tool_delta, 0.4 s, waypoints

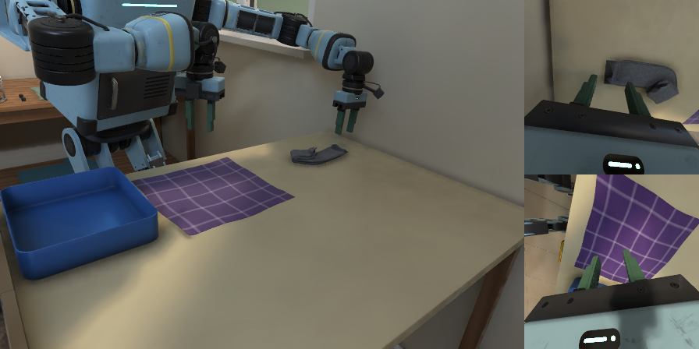R -138 296 907, 0 100 0, 97 0 -25, 40. L 285 368 1161, -6 100 -5, -75 -7 -66, 51. Base. Camera 1246, 2 42 91, 100 -5 0

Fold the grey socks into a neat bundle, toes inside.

R500500500 L499503520500500500500 B500500500
